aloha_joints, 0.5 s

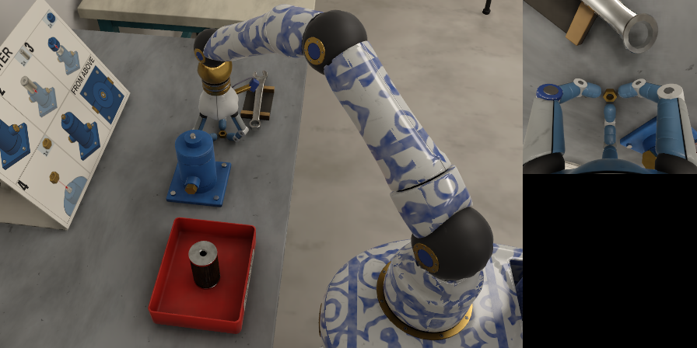R joints 49 53 12 72 -13 56 -132, 483 -391 1, -2 -2 -100, -14 99 -2, 28, tips 0 -22 133, 19 11 133, -19 11 132. Torso joints 528. Base. Camera 281 442 861, 8 -64 -76, -99 -13 0
[0.857, 0.922, 0.211, 1.261, -0.232, 0.981, -2.306, 0.20, 0.000, -0.022, 0.133, 0.019, 0.011, 0.133, -0.019, 0.011, 0.132, 0.528, 0.000, 0.000, 0.000]

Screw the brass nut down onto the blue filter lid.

[0.857, 0.922, 0.211, 1.261, -0.232, 0.980, -2.306, 0.10, 0.000, -0.014, 0.133, 0.013, 0.007, 0.133, -0.013, 0.007, 0.133, 0.528, 0.000, 0.000, 0.000]
